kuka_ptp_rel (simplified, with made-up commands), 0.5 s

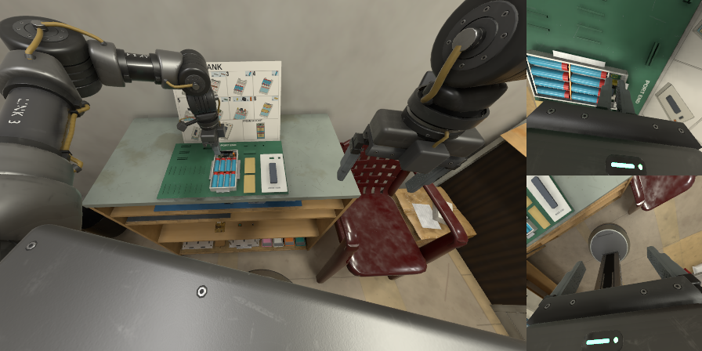R joints 153 21 -118 135 -46 39 -155, 337 -146 1171, 0 0 -100, 0 -100 0, 110. L joints 103 35 -115 97 -71 9 76, 544 286 937, 0 0 -100, 97 25 0, 10. Torso joints 745. Base. Camera 121 15 1430, 57 12 -81, 21 -98 0

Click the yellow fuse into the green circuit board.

L: PTP_REL {A1 -1.26, A2 -0.03, A3 -0.19, A4 -0.43, A5 0.74, A6 -0.98, A7 -0.31}
L: GRIP(0.0)
